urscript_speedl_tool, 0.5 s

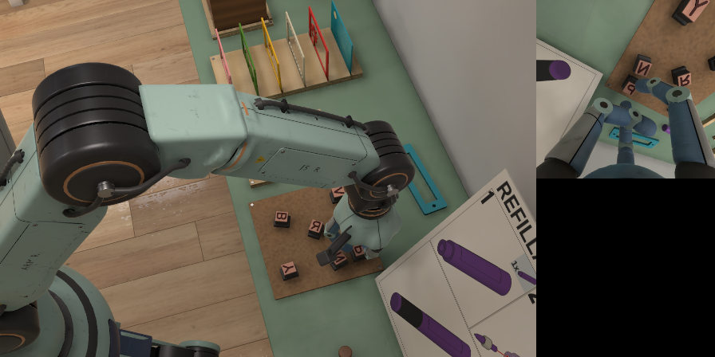R 82 914 413, -1 100 0, -29 0 96, 34, tips 0 29 102, 20 12 147, -20 12 147. Base. Camera 963, -6 86 51, 100 7 0

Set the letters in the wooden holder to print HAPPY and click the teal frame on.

speedl(in_tool([0.001, 0.000, 0.030, 0.00, 0.00, 0.00]), a=5)
rq_move(194)
set_thumb([0.000, 0.000, 0.000])
set_index([0.000, 0.000, 0.000])
set_middle([0.000, 0.000, 0.000])
set_base([0.000, 0.000, 0.000])
